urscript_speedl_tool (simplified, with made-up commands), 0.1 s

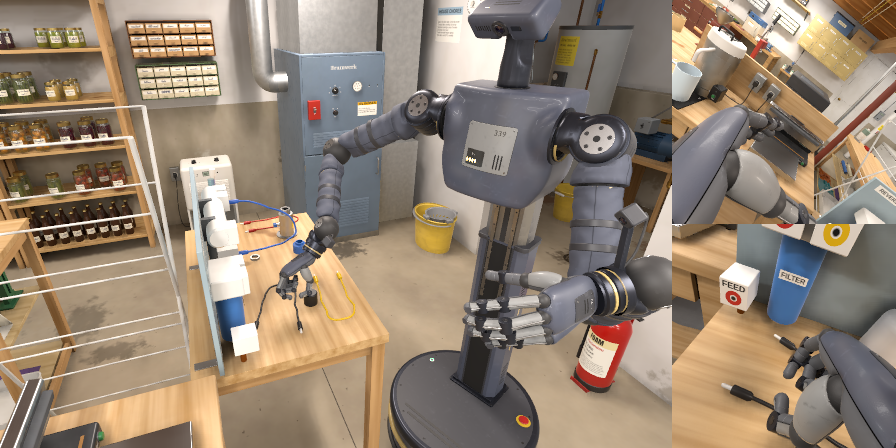R -120 704 919, 5 93 -37, -97 -5 -25, 8, tips 17 31 106, 18 64 108, 6 44 74, -10 40 66, -21 39 59. L 205 341 460, -84 24 49, 53 9 85, 96, tips 15 12 123, 21 -106 124, 4 -106 125, -13 -107 122, -28 -104 102. Base. Camera 766, 0 45 89, 100 1 0

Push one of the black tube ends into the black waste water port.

right: speedl(in_tool([0.011, -0.006, 0.041, 0.00, 0.00, 0.00]), a=5)
right: rq_move(233)
right: set_thumb([0.000, 0.000, 0.000])
right: set_index([0.000, 0.000, 0.000])
right: set_middle([0.000, 0.000, 0.000])
right: set_ring([0.000, 0.000, 0.000])
right: set_little([0.000, 0.000, 0.000])
left: speedl(in_tool([0.000, 0.000, 0.000, 0.00, 0.00, 0.00]), a=5)
left: rq_move(0)
left: set_thumb([0.000, 0.000, 0.000])
left: set_index([0.000, 0.000, 0.000])
left: set_middle([0.000, 0.000, 0.000])
left: set_ring([0.000, 0.000, 0.000])
left: set_little([0.000, 0.000, 0.000])
set_base([0.000, 0.000, 0.00])
